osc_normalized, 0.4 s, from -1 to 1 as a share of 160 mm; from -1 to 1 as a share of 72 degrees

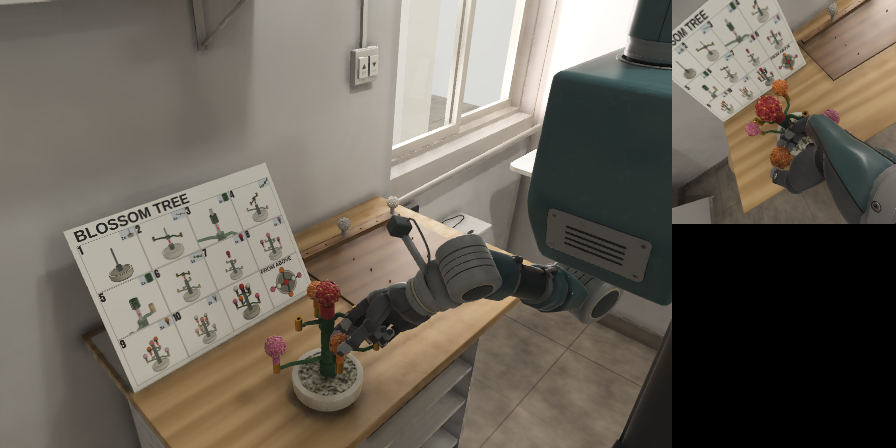R 298 207 167, 23 79 -57, 69 -54 -47, 30, tips 15 24 124, 24 69 125, 6 69 125, -10 41 63, -21 40 57. Camera -97 619 703, 61 -61 -50, -70 -71 1

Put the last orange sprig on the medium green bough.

[0.001, 0.001, 0.003, 0.001, 0.000, -0.007, 0.27, 0.006, -0.025, 0.004, 0.003, 0.026, 0.003, 0.000, 0.026, 0.004, 0.000, 0.000, 0.000, 0.000, 0.000, 0.000]
